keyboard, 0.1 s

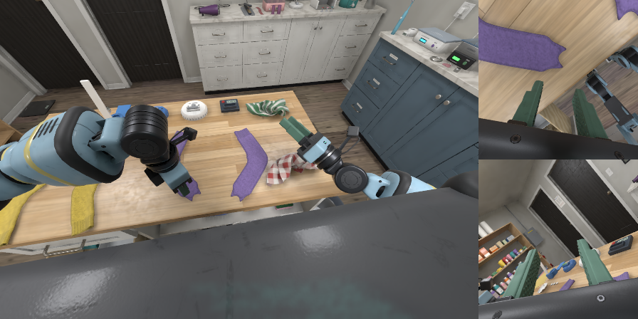R 139 326 357, -66 -23 71, 56 48 67, 50. L -162 419 207, -1 100 1, 68 1 -73, 40. Base. Head -10 55. Camera 1382, 0 82 58, 100 0 0

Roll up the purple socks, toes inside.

L> a1 f16 w8 x3
